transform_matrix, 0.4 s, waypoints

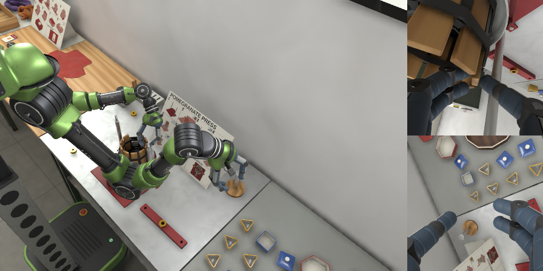R 354 -713 477, 14 -36 -92, -88 38 -28, 42, tips 0 -30 145, 12 29 147, -12 29 146. L 418 -230 195, -63 -24 -74, 48 -87 -13, 10, tips 0 14 145, 12 -12 147, -12 -14 146. Base. Camera -144 -953 1291, 53 39 -75, 65 -76 6
right matrix: -0.447 -0.883 0.142 0.354 -0.855 0.376 -0.357 -0.713 0.262 -0.281 -0.923 0.477; gripper: 0.042; thumb: 0.000 -0.030 0.145; index: 0.012 0.029 0.147; middle: -0.012 0.029 0.146
left matrix: 0.607 0.484 -0.630 0.418 0.438 -0.865 -0.244 -0.230 -0.663 -0.128 -0.737 0.195; gripper: 0.010; thumb: 0.000 0.014 0.145; index: 0.012 -0.012 0.147; middle: -0.012 -0.014 0.146
base: 0.000 0.000 0.000

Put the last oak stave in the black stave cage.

right matrix: -0.447 -0.883 0.142 0.354 -0.855 0.376 -0.357 -0.713 0.262 -0.282 -0.923 0.477; thumb: 0.000 -0.031 0.145
left matrix: 0.783 0.367 -0.502 0.477 0.350 -0.927 -0.133 -0.151 -0.514 -0.072 -0.855 0.237; gripper: 0.013; thumb: 0.000 0.015 0.145; index: 0.012 -0.015 0.147
